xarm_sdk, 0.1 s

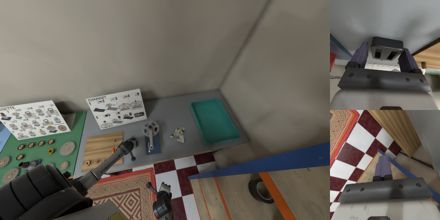R 196 33 71, 41 24 -88, 89 14 44, 0. L 274 414 24, 29 29 -91, -72 69 0, 75. Base. Head 35 57. Camera 217 40 949, 44 31 -84, 58 -81 0
right.set_servo_cartesian([195.5, 33.2, 70.8, 153.2, -8.9, 103.2])
right.set_gripper_position(0)
left.set_servo_cartesian([274.4, 413.7, 24.5, -179.9, 24.2, -133.9])
left.set_gripper_position(675)
base.move(0.0, 0.0, 0.0)
head.move(35.5, 57.3)

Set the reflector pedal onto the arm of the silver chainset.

right.set_servo_cartesian([195.3, 33.2, 70.6, 153.2, -9.0, 103.2])
left.set_servo_cartesian([274.7, 414.0, 21.9, -179.9, 24.2, -133.9])
base.move(-0.1, 0.0, 0.0)
head.move(35.6, 57.3)
